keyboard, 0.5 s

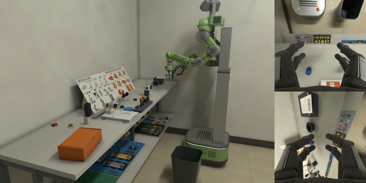R 448 434 2498, -68 71 19, 68 71 -19, 30, tips 19 -23 147, 18 23 147, -18 22 147, -18 -23 147. L 333 450 2231, 0 100 0, -40 0 -92, 90, tips 18 53 147, 18 -53 146, -18 -53 147, -18 53 146. Base. Camera 596, 0 25 97, 100 2 0

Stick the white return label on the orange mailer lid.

R> w1 L> w1 x1 B 94 -65 -3.0
